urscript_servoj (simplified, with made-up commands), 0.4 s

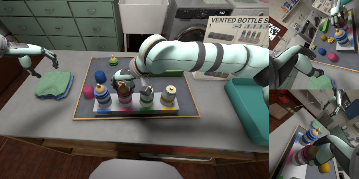R joints 89 40 -67 115 94 -69 44, 403 64 141, 0 1 -100, 31 95 1, 44, tips 12 12 105, 18 68 105, 3 69 105. L joints 51 115 -37 124 130 -54 8, 419 325 214, 0 0 -100, -82 58 0, 46, tips 12 -10 105, 18 -68 105, 3 -69 105. Torso joints 218. Base. Head 3 45. Camera 150 6 492, 59 4 -81, 6 -100 -1
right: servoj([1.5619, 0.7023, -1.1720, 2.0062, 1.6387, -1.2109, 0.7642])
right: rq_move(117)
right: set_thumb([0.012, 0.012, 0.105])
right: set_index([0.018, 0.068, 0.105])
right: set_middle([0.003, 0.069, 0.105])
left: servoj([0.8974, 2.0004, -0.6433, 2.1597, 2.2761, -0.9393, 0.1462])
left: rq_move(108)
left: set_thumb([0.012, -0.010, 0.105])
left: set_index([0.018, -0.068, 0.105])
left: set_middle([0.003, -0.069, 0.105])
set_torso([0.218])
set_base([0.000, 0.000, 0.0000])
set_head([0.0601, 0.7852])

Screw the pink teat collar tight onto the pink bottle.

right: servoj([1.7839, 0.5767, -1.3829, 2.0998, 1.4893, -1.6965, 2.1144])
right: rq_move(164)
right: set_thumb([0.014, 0.041, 0.098])
right: set_index([0.017, 0.048, 0.101])
right: set_middle([0.004, 0.058, 0.103])
left: servoj([0.8969, 1.9919, -0.6406, 2.1561, 2.2690, -0.9457, 0.1543])
left: set_thumb([0.013, -0.009, 0.105])
left: set_index([0.017, -0.068, 0.105])
left: set_middle([0.003, -0.070, 0.105])
set_base([0.000, 0.000, -0.0003])
